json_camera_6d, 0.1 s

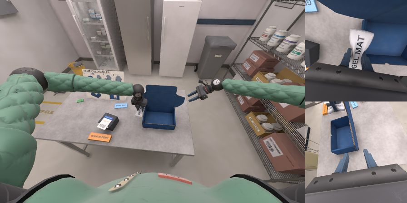R 294 -28 804, -71 42 56, 9 -74 67, 45. L -98 66 824, 0 66 75, 97 19 -16, 29. Base. Head 0 49. Camera 813, 0 -65 -76
{"right": {"position": [0.294, -0.028, 0.804], "rotation": [-0.700, -0.526, -0.482, 0.092, -0.737, 0.670], "gripper": 0.045}, "left": {"position": [-0.098, 0.066, 0.824], "rotation": [0.247, -0.731, 0.637, 0.969, 0.187, -0.160], "gripper": 0.029}, "base": [0.000, 0.000, 0.000], "head": [-0.001, 0.849]}

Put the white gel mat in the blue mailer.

{"right": {"position": [0.293, -0.028, 0.804], "rotation": [-0.702, -0.525, -0.481, 0.092, -0.737, 0.670], "gripper": 0.045}, "left": {"position": [-0.038, 0.070, 0.829], "rotation": [0.120, -0.748, 0.653, 0.993, 0.093, -0.076], "gripper": 0.028}, "base": [0.000, 0.000, 0.000], "head": [0.002, 0.849]}
